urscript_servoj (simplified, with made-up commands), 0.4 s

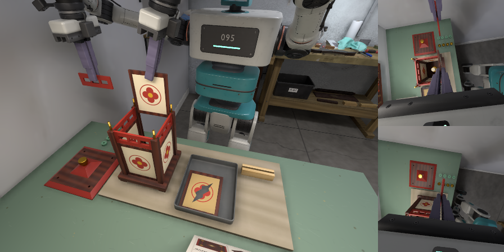R joints 122 63 -99 94 -74 109 116, 437 -372 318, 0 0 -100, -99 -11 0, 5. L joints 124 -4 -98 68 -51 77 -14, 428 -157 354, 3 -31 -95, -99 -10 0, 5. Torso joints 370. Base. Camera 840 122 552, -73 -28 -62, -37 93 1
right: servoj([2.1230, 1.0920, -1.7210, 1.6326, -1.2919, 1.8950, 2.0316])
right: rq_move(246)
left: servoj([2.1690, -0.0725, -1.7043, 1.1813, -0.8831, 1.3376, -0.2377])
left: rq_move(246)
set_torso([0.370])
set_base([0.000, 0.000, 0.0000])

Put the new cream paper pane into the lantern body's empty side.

right: rq_move(255)
left: servoj([2.0823, -0.0506, -1.8029, 1.3334, -0.9529, 1.1566, -0.1906])
left: rq_move(254)
set_base([0.000, 0.000, -0.0002])
